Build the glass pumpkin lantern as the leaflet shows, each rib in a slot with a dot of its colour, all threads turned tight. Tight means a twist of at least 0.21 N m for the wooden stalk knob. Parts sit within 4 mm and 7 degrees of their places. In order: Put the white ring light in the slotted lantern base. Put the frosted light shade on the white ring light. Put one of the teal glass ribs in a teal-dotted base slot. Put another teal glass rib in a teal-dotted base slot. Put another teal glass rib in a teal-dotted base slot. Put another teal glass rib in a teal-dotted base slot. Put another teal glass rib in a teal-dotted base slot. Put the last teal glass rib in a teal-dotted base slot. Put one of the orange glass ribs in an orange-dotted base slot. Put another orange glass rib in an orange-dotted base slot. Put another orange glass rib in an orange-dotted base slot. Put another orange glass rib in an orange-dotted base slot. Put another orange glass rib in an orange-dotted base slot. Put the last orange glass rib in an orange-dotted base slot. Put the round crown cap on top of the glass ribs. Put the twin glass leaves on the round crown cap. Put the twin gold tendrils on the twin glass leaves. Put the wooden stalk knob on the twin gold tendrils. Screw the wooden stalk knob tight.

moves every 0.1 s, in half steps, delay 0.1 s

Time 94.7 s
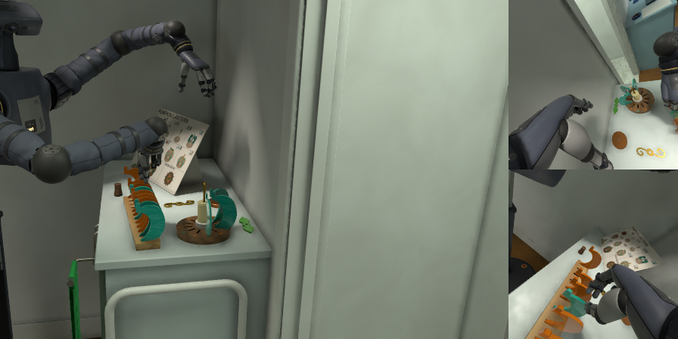C517 R418621619497599510467489594011t515534624i524560625m506560625r490540566l478539560e381587534 L450557667501600500420501560096t515512623i521394624m504394625r487393622l472396602e373523735

hold
R500510500
R500520500
R500526500
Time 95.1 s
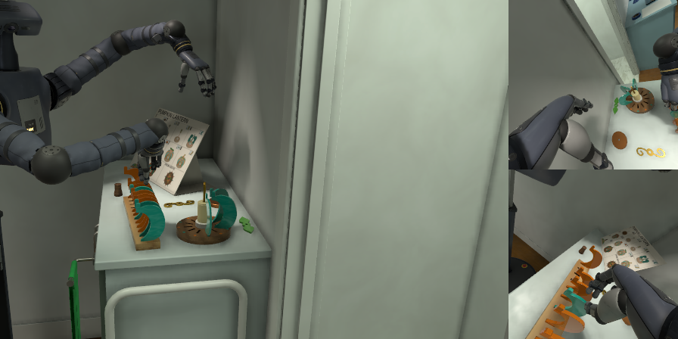C517 R418623619496599510467489594011t515534624i524560625m506560625r490540566l478539560e380588534 L450557668501600500420501560096t515512623i521394624m504394625r487393622l472396602e373523735

R500524498
R502522494
R504518490500498500500
R502510492
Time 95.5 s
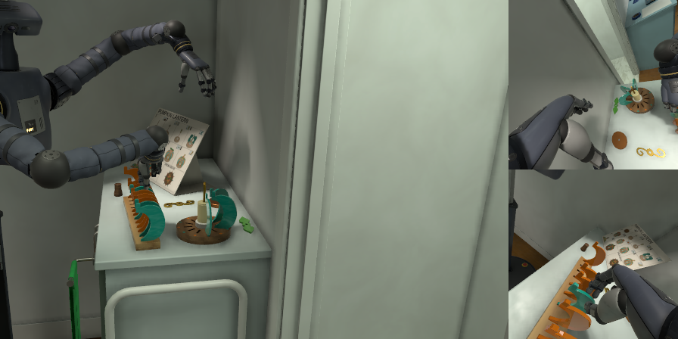C517 R418628618496599510466489594012t515534624i524560625m506560625r490540566l478539560e379590534 L450557668501600500420501560096t515512623i521394624m504394625r487393622l472396602e373523735

hold
R500500500
hold
Rt500503500i500496500m500496500
R500500500500502500500t500504500i500495500m500495500
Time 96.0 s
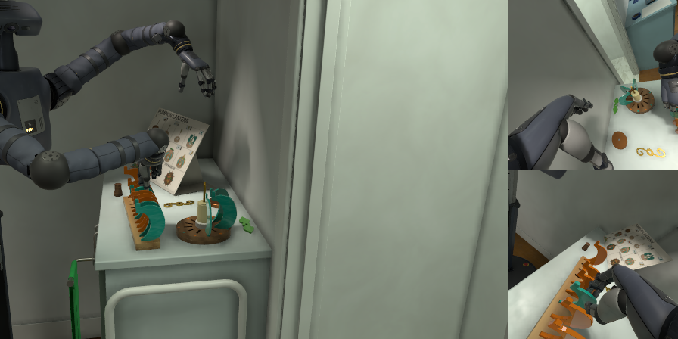C517 R419628618496599510466489594010t515534624i524559626m506560625r490540566l478539560e379591534 L450557668501600500420501560096t515512623i521394624m504394625r487393622l472396602e373523735

Rt500504500i500494500m500495500
Rt500504500i499494500m500495500
Rt500499500i499497500m500495500
Rt501503499i499498499m500499499
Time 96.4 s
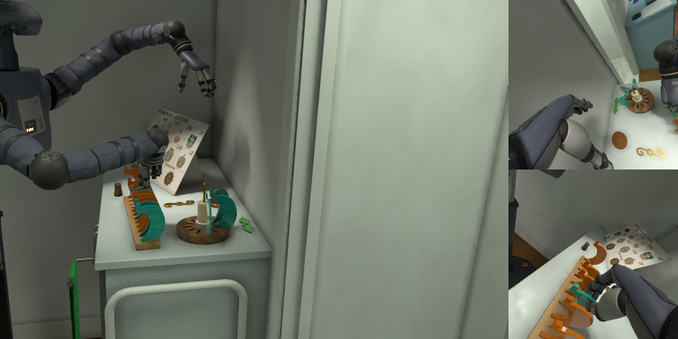C517 R419628618496599510467489594003t514536625i524554626m506554626r490540566l478539560e379591533 L450557668501600500420501560096t515512623i521394624m504394625r487393622l472396602e373523735

Rt501509497i499497498m500499498r500500498l501501498
Rt502514496i499496498m500497498r500500497
Ri499495498m499496498l501500497
Ri499494498m499495498r500500497l501500497
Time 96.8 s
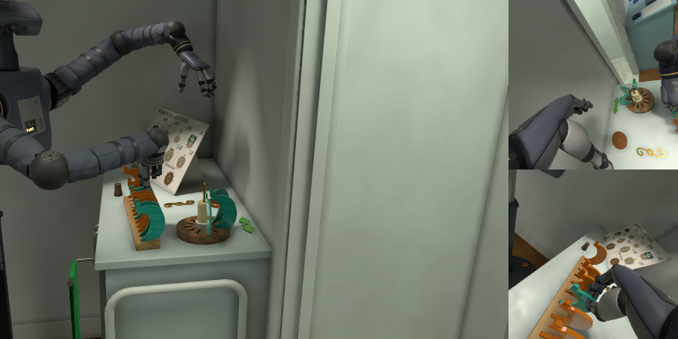C517 R419628618496599510467489594002t515538624i524554626m506555625r490540564l479539558e379591533 L450557668501600500420501560096t515512623i521394624m504394625r487393622l472396602e373523735

Rm499494497r500500497
Rt501510496r500500497l500500498
Rr500500497l500500498
hold
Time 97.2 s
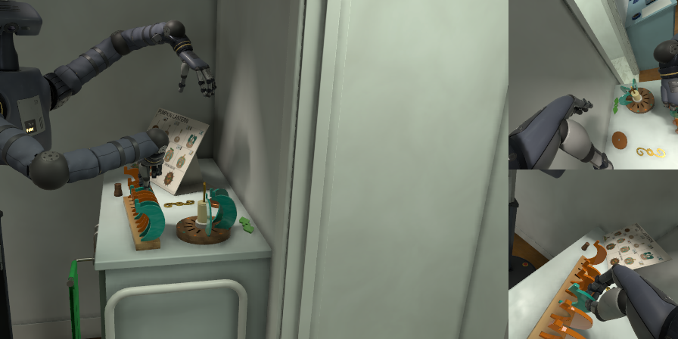C517 R419628618496599510467489594002t515538624i524554626m506554625r490540560l479539554e379591533 L450557668501600500420501560096t515512623i521394624m504394625r487393622l472396602e373523735

Rm500495498r500501497l500501498
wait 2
R500488500r500501498l500501498
R500476500
R500468500
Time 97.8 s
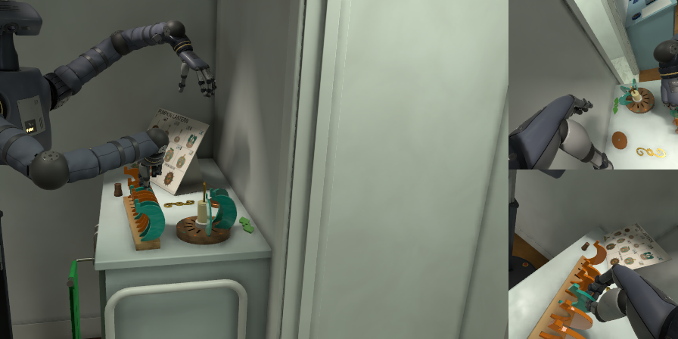C517 R419627618496599510467489594002t515537624i524554626m506554625r490541557l478541551e379590533 L450557668501600500420501560096t515512623i521394624m504394625r487393622l472396602e373523735

R500462498r499502499l500501500
R500440498e508466496
R498414500e512452497
R498394500e514444501
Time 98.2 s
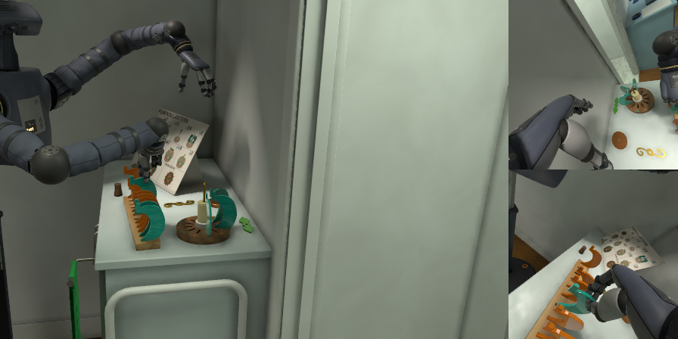C517 R419615617497599510467489594001t515538624i524554626m506555625r490543556l478542551e381583533 L450557668501600500420501560096t515512623i521394624m504394625r487393622l472396602e373523735

R500384500500504500500
R506386496500516500500
R513402489500532500500
R521436483498552500500
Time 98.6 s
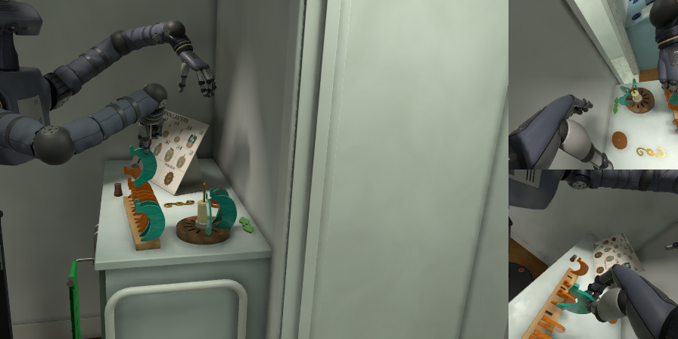C517 R420591617498599510476489596001t515538624i524554626m506555625r489543556l478542551e383571532 L450557668501600500420501560096t515512623i521394624m504394625r487393622l472396602e373523735

R529472479498568500500e476468457
R533506474500578500500e468480450 Le502502500
R537524474500584500500e468486454
R537534474500586500500
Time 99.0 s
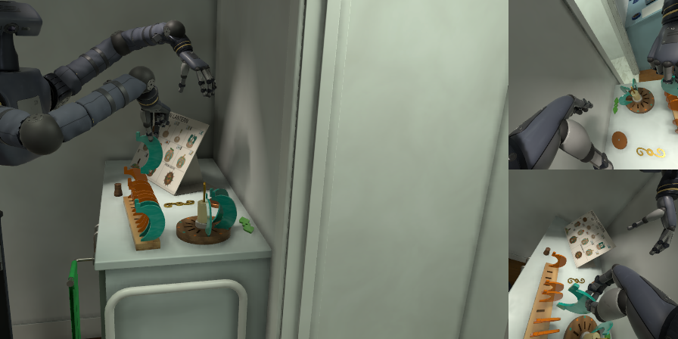C517 R427587612503600509529491595001t515538624i524554626m506555625r489543556l478542551e376566522 L450557667501600500420501560096t515512623i521394624m504394625r487393622l472396602e373524735

R539538476500588500500
R539538476498588500500
R539538476498588500500
R539538476498588500500
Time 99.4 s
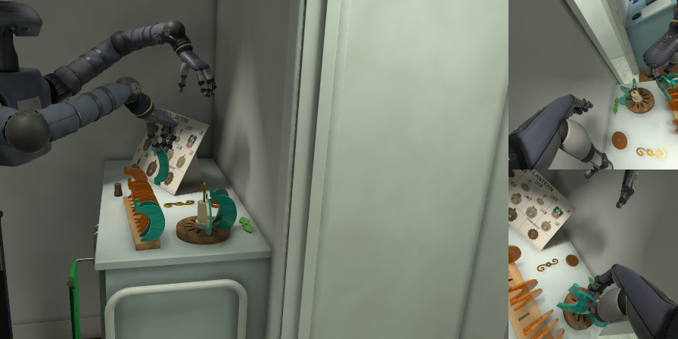C517 R435595606506600505582492557001t515538624i524554626m506555625r489543556l478542551e375564520 L450557668501600500420501560096t515512623i521394624m504394625r487393622l472396602e373524735

R539538476498588502500
R539538476500588502500
R541538476498588500500
R541542476498588502500e541506568
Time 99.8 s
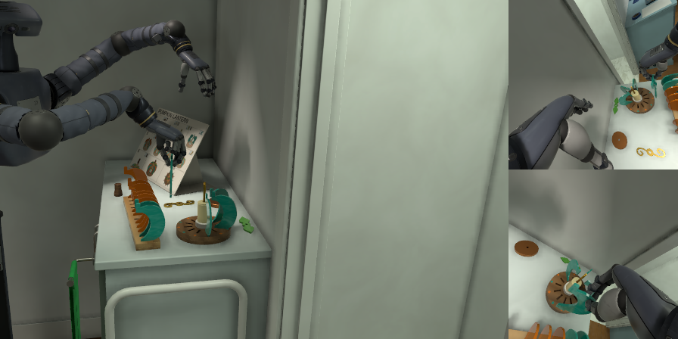C517 R444603600507600501600493494001t515538624i524554626m506555625r489543556l478542551e382565530 L450557668501600500420501560096t515512623i521394624m504394625r487393622l472396602e373524735

R539546476498586502500
R533552478498578502500
R527556483498564502500
R515552489498538500500
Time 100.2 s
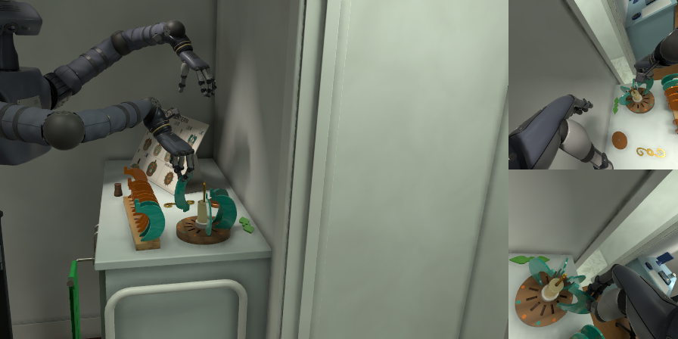C517 R452613595505600497578495438001t515538624i524554626m506555625r489543556l478542551e388570544 L450557668501600500420501560096t515512623i521394624m504394625r487393622l472396602e373524735

R504542496
R498522498500502500500
R496506498t500510497
hold
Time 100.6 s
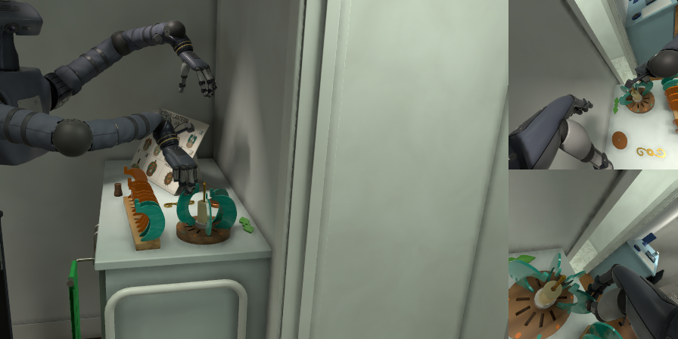C517 R454621594504600496571494429001t515538624i524554626m506555625r489543556l478542551e389573546 L450557668501600500420501560096t515512623i521394624m504394625r487393622l472396602e373524735

hold
R500508500496502498500
R500516498496504494500e502502506
R498518500
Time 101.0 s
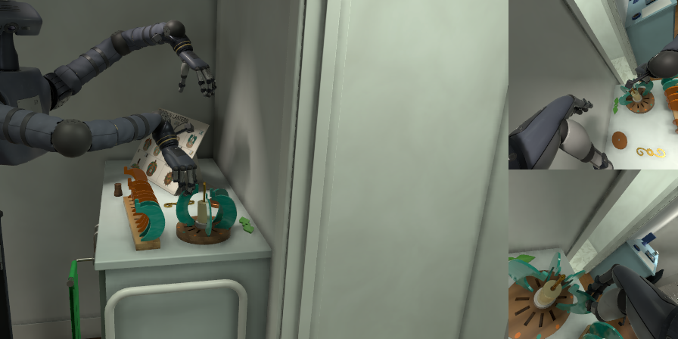C517 R454622594505600495570492429002t514537624i524554625m506555625r489543556l478542551e389574547 L450557668501600500420501560096t515512623i521394624m504394625r487393622l472396602e373524735

R498516500498502498500
R498520500
R500518500
R500510500
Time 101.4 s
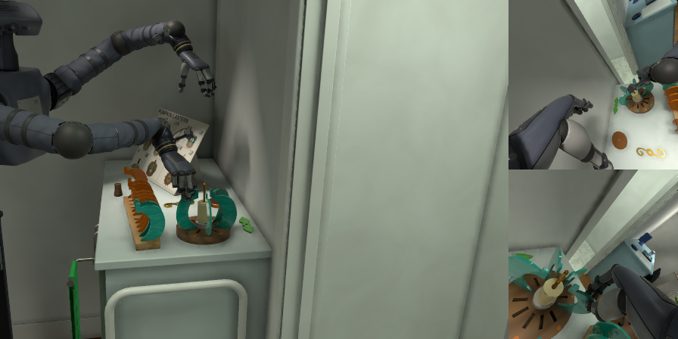C517 R454626594507600493569490428002t514537624i524554625m506555625r489543556l478542551e389576547 L450557668501600500420501560096t515512623i521394624m504394625r487393622l472396602e373524735

hold
hold
hold
R500500500500498500500t501505498i499498499m500497498
Rt500501500i500499500m500499500
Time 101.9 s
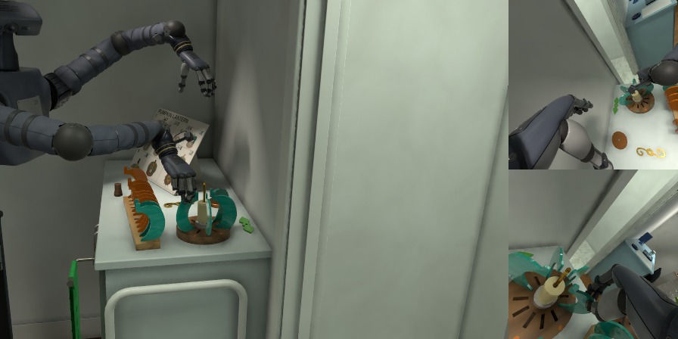C517 R454627594507600493569491428002t514537624i524554625m506555625r489543556l478542551e389576547 L450557668501600500420501560096t515512623i521394624m504394625r487393622l472396602e373524735

Rt500499500i500502500m500502500
R498496500t500497500i500503500m500503500
R498490500t500497500i500504500m500504500
R500480500t500497500i500503500
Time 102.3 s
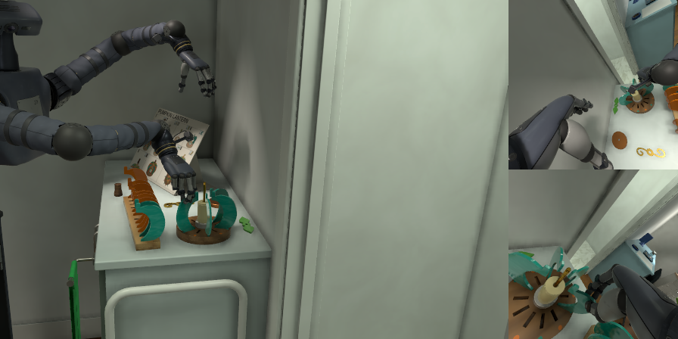C517 R454626594507600493569491428008t514534624i524557626m506558625r489543556l478542551e389575547 L450557668501600500420501560096t515512623i521394624m504394625r487393622l472396602e373524735

R498466500t500499500i500504500m500503500r500498504l501498503
R494456500500502502500t501500500r500499503l500499503
R482460491502510502500r500498506l500499504
R463470476502522502500e495478480
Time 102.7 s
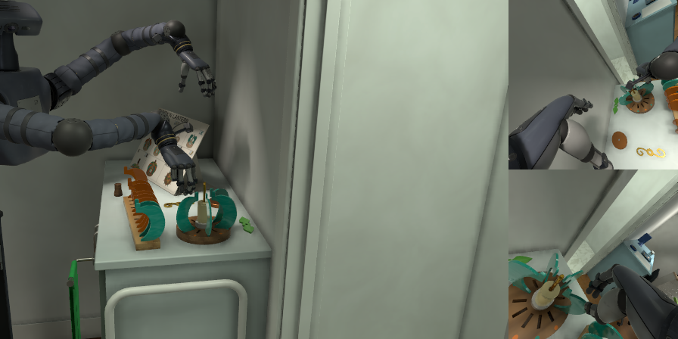C517 R452618593506600494567491426012t515533624i524561626m506561625r490542560l478541554e389572546 L450557668501600500420501560096t515512623i521394624m504394625r487393622l472396602e373524735

R438478455502536502500r500500504l501498504e490458466
R421484442502546502500r500500502e486446459 Le502498500
R423496444502546502500r500500502l501499503e482452459
R438512455502536504500r500500502e487468473
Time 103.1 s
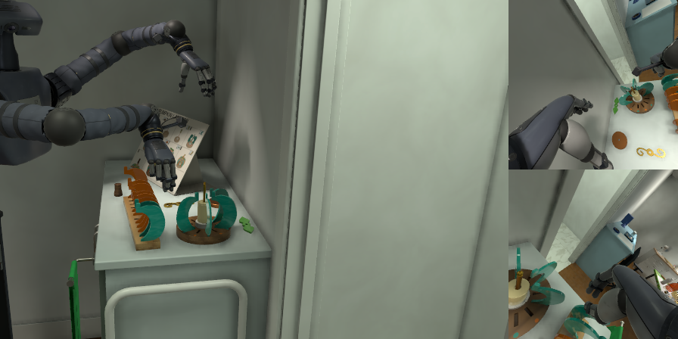C517 R436615582504600495542493409012t515533624i524561626m506561625r490541564l478539558e386562538 L450557667501600500420501560096t515512623i521394624m504394625r487393622l472396602e373524735

R467526474502522504500r500500502e493478488
R490532490e500486502
R498522500r500499501e502494506
R500508500e500500500
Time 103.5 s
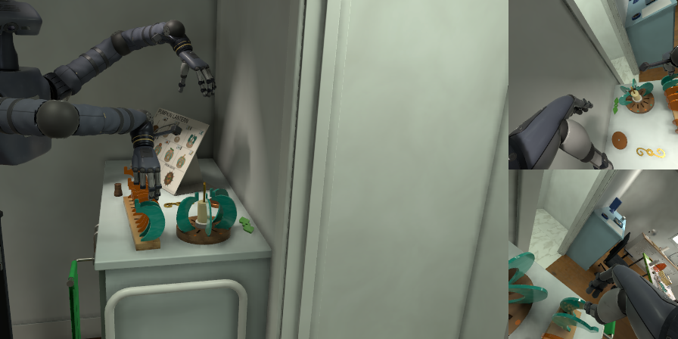C517 R432621579502600495533495406012t515533624i524561626m506561625r490541566l479539559e385559536 L450557668501600500420501560096t515512623i521394624m504394625r487393622l472396602e373524736

Re500500500
hold
R500502500
R500514502e502494506
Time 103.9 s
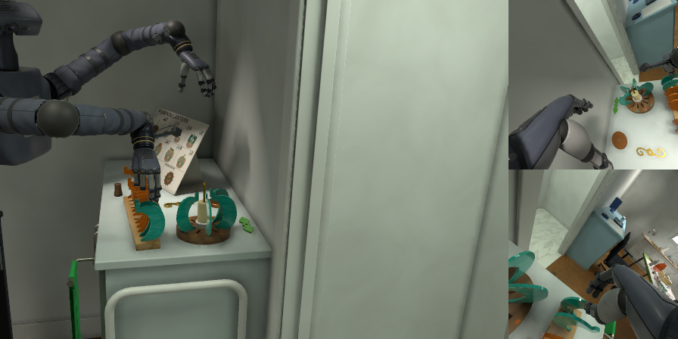C517 R432621579502600495533495406012t515533624i524561626m506561625r490540566l479539559e385559536 L450557667501600500420501560096t515512623i521394624m504394625r487393622l472396602e373524736

R500528500e502486508
R500532500e502488508
R500530500e505486514
R500518500
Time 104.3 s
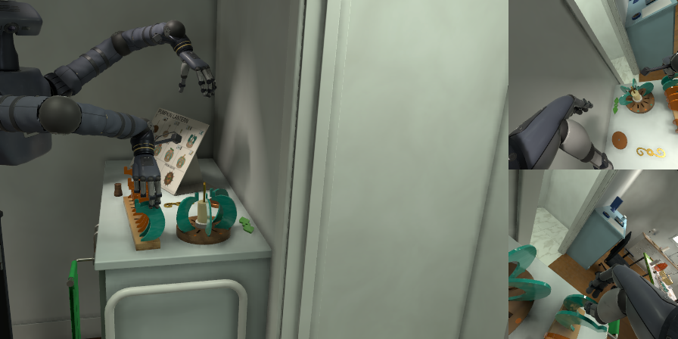C517 R432627579502600495533495406012t515533624i524561626m506561625r490540566l479539559e386556539 L450557668501600500420501560096t515512623i521394624m504394625r487393622l472396602e373524735

hold
hold
hold
Rt500504500i500494500m500495500
hold
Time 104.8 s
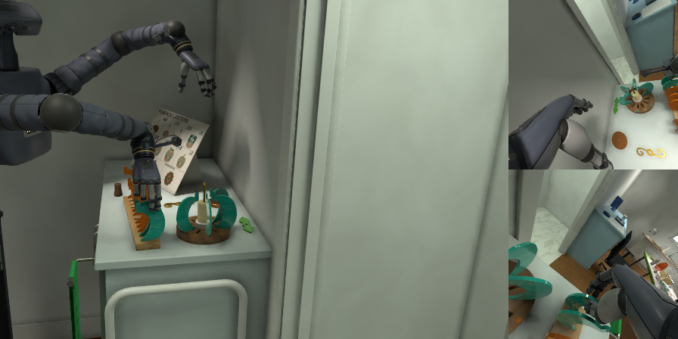C517 R432628579502600495533495406010t515534624i524560626m506560625r490540566l479539559e386556539 L450557668501600500420501560096t515512623i521394624m504394625r487393622l472396602e373524735

Rt500504500i500494500m500495500
Rt500504500i500494500m500494500
Rt500499500i500499500
Rt500504498i499497498m500499498r500500499
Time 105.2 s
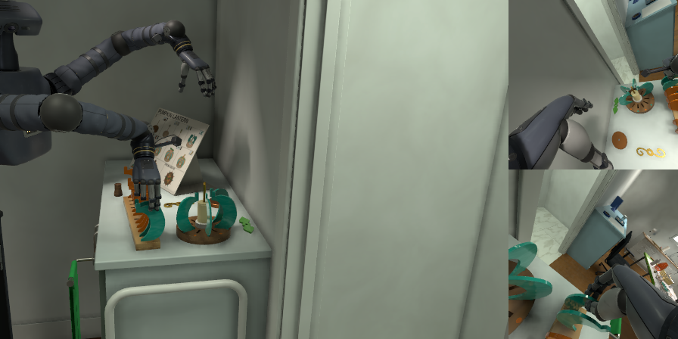C517 R432628579502600495533495406003t515536625i524554627m507554626r490540566l479539559e386556539 L450557668501600500420501560096t515512623i521394624m504394625r487393622l472396602e373524735

R500500500t501510497i498496498m499498498r500500497l500500498
R500490500t502514496i499495498m499497498l501500497
R500478500t502512496i499495498m500496498r500500497
R498470500i499493497m500494497r500500497l501501497
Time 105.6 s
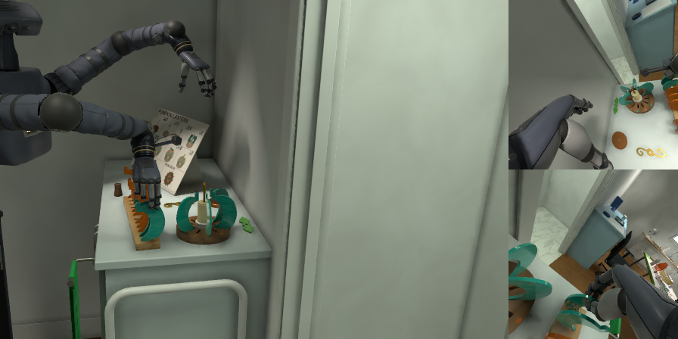C517 R432626579502600495533495406002t515538624i524554626m506555626r490540563l479539557e386555539 L450557668501600500420501560096t515512623i521394624m504394625r487393622l472396602e373524736

R498462500r500500497e496466504
R500440500r500500497l500500498e490444502
R500418500i498494498r500501497l500500498e484424507
R500398502500496500500e476414505
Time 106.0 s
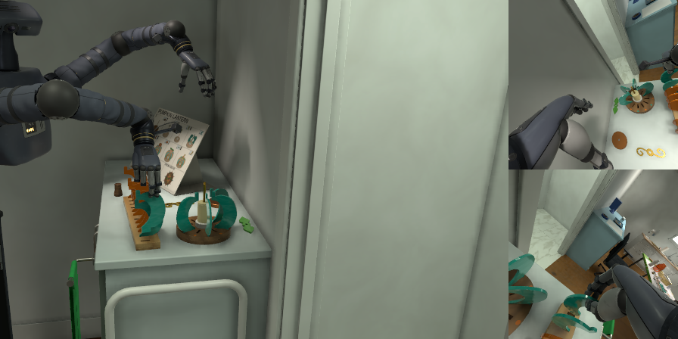C517 R432613579502600495533495406001t515537624i524553625m506555625r490540560l479540554e383544539 L450557668501600500420501560096t515512623i521394624m504394625r487393622l472396602e373524735

R500386506500488500500r500501497l500501498e468408508
R505392514500470500500e464420500
R511406523500448500500e465446488
R515436529500432500500r500501499l500501499e471472473
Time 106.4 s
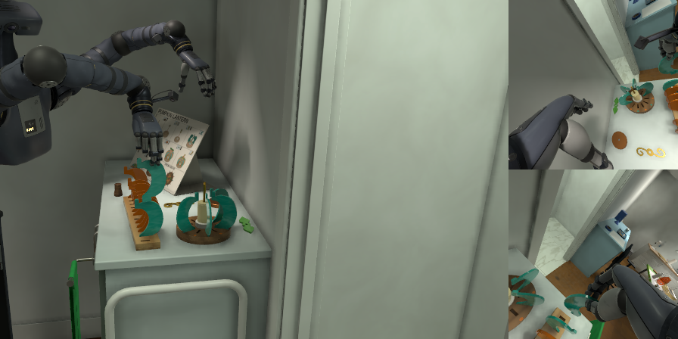C517 R433590582503600496554495416001t515538624i524554626m506554625r490541557l478541552e376527539 L450557668501600500420501560096t515512623i521394624m504394625r487393622l472396602e373524736

R518466533500420500500e478502461
R520484535500416500500
R520492535500414500500r500502499
R520496537500414498500
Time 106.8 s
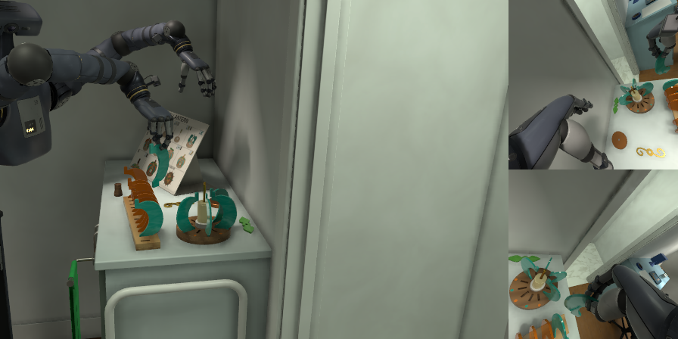C517 R438585590504600498593495464001t515538624i524554626m506555625r490542556l478541551e372529530 L450557668501600500420501560096t515512623i521394624m504394625r487393622l472396602e373524735

R520496537502414498500e490530462
R518496537502412500500e492532466
R520496537502414500500e501538476
R520498535502416500500e511542489
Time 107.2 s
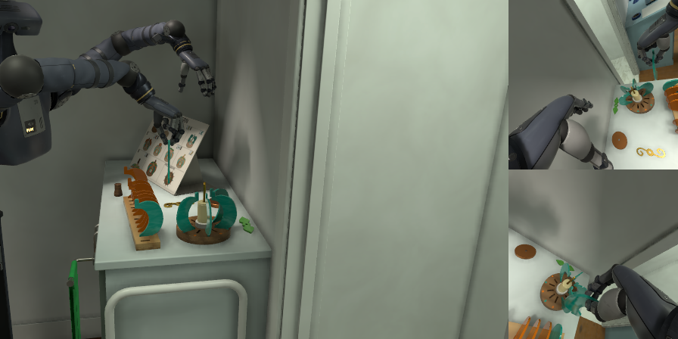C517 R442584599505600501595495529001t515538624i524554626m506555625r490543556l478541551e371536524 L450557668501600500420501560096t515512623i521394624m504394625r487393622l472396602e373524736

R522498535502416500500
R522504535502416500500
R520514537502416500500
R518540533502424500500
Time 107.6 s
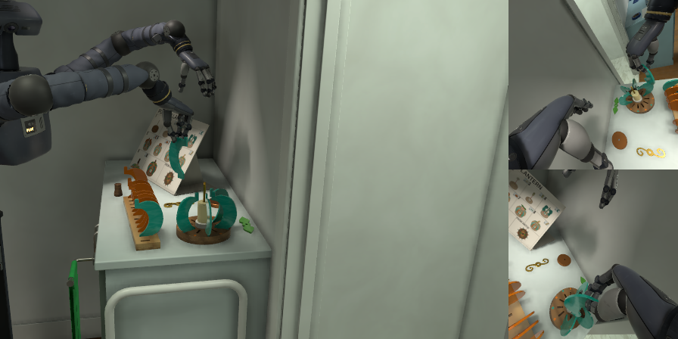C517 R446584607503600504559495581001t515538624i524554626m506555625r490543556l478541551e378548527 L450557667501600500420501560096t515512623i521394624m504394625r487393622l472396602e373524736

R515568529502436498500
R511594519500456498500e526564531
R504610510500476500500e513560515
R500606502500490500500e504554504
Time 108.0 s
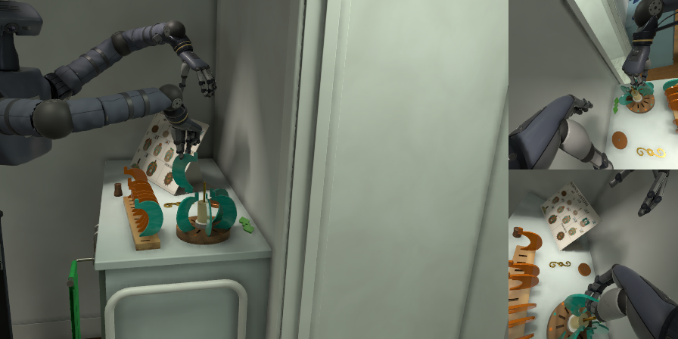C517 R449604612501600505527494596001t515538624i524554626m506555625r490543556l478541551e384562534 L450557668501600500420501560096t515512623i521394624m504394625r487393622l472396602e373524736

R498592498e500546500
R498568498e500532500
R500544500
R500524500
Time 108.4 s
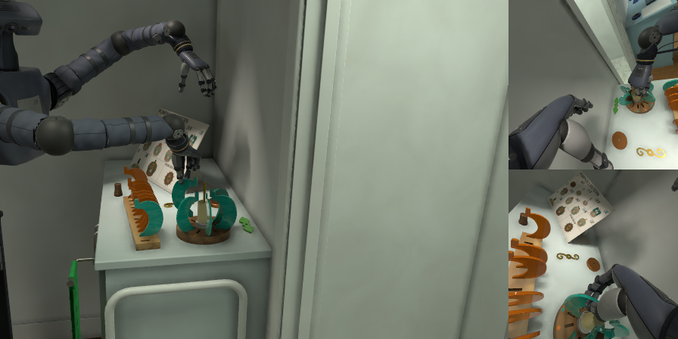C517 R449620611501600505526494596001t515538624i524554626m506555625r490543556l478541551e384570534 L450557667501600500420501560096t515512623i521394624m504394625r487393622l472396602e373524736

hold
hold
hold
R500506502
R500512504
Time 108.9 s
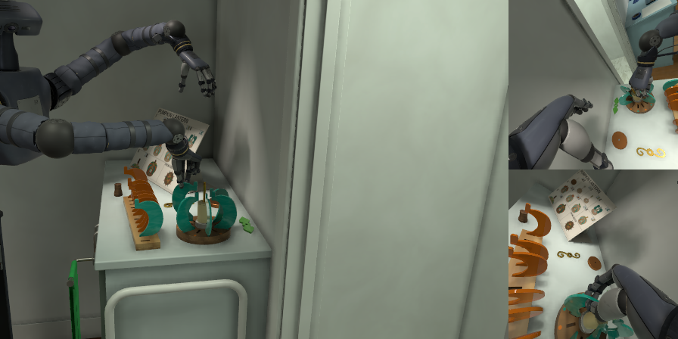C517 R449621611501600505526494596001t515538624i524554626m506555625r490543556l478541551e384571535 L450557668501600500420501560096t515512623i521394624m504394625r487393622l472396602e373524735

R500516504
R500518502
R498520498502500498500
R496518496504502496500
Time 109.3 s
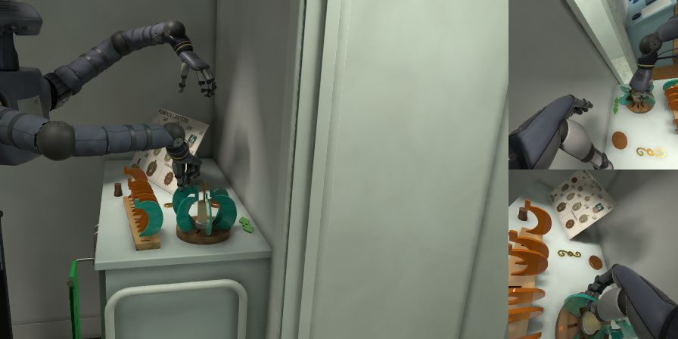C517 R449625612501600506526494596001t515538624i524554626m506555625r490543556l478541551e384574535 L450557668501600500420501560096t515512623i521394624m504394625r487393622l472396602e373524736

R496510498
hold
hold
hold
